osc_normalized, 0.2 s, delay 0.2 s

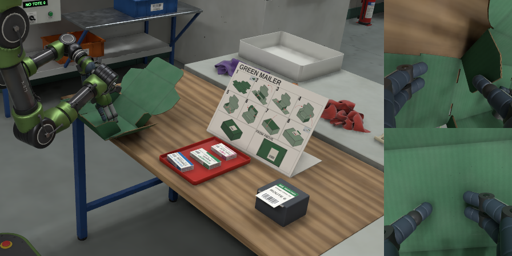R 544 -35 802, 22 -3 -97, -4 -100 2, 40, tips 0 -29 146, 12 28 146, -12 28 147. L 614 154 840, 17 -46 -87, 5 -88 48, 61, tips 0 41 145, 12 -35 148, -12 -39 148. Base. Camera -458 -1594 1748, 61 65 -46, 75 -65 7

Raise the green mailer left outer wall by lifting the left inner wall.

[0.000, 0.000, 0.000, 0.000, 0.000, 0.000, 0.32, 0.000, 0.000, 0.000, 0.000, 0.000, 0.000, 0.000, 0.000, 0.000, -0.139, 0.092, 0.021, 0.344, -0.204, -0.183, -0.19, 0.000, -0.007, 0.006, 0.000, 0.000, 0.000, 0.000, 0.000, 0.000, 0.000, 0.000, 0.000]
